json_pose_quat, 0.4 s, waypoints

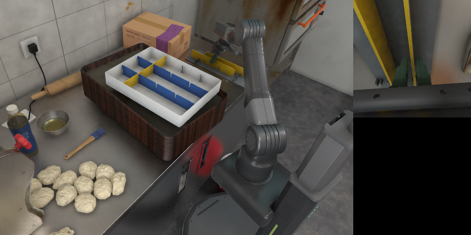R 701 -358 849, 30 8 -95, -26 96 0, 13. Base. Camera -266 757 1766, 53 -48 -69, -61 -79 8
{"arm": {"position": [0.701, -0.358, 0.849], "rotation": [0.157, -0.131, 0.979, 0.022], "gripper": 0.013}, "base": [0.000, 0.000, 0.000]}

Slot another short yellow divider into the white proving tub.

{"arm": {"position": [0.701, -0.357, 0.848], "rotation": [0.158, -0.131, 0.979, 0.022], "gripper": 0.000}}
